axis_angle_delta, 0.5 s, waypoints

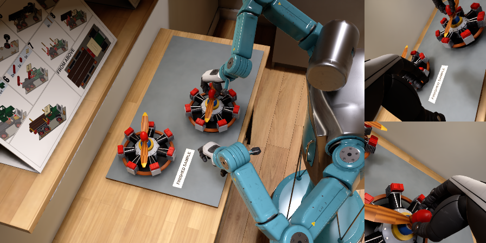R 505 -142 165, 0 0 -100, 81 -58 -1, 20, tips 15 30 124, 21 65 126, 4 65 125. L 496 201 215, 0 1 -100, -62 78 1, 63, tips 15 -8 124, 21 -86 125, 4 -86 126. Base. Camera 491 908 1427, 8 -59 -81, -100 -3 -7

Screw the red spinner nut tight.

right position: -0.1 0.0 0.0; rotation: -0.01 -0.02 1.00 7.1; gripper: 2.3; thumb: 0.0 -0.2 0.0; index: 0.0 0.2 0.0; middle: 0.0 0.1 0.0
left position: 0.0 0.0 0.0; rotation: -0.93 -0.35 -0.07 0.1; gripper: 6.3; thumb: 0.0 0.0 0.0; index: 0.0 0.0 0.0; middle: 0.0 0.0 0.0
base: 0.0 0.0 0.0
